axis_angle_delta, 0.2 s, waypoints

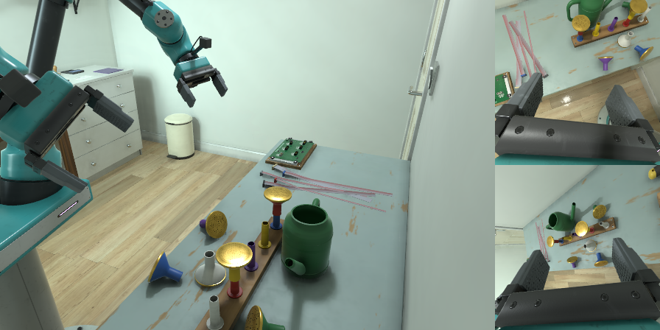R 583 -225 370, 72 23 -66, -22 -82 -53, 94. L 548 292 312, 61 -37 -70, -61 -78 -12, 94. Camera 869 -581 554, -21 87 -44, 97 23 0

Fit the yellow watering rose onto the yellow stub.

right position: 0.0 0.0 0.0
left position: 1.3 -3.9 -1.2; rotation: -0.77 -0.44 0.46 4.3
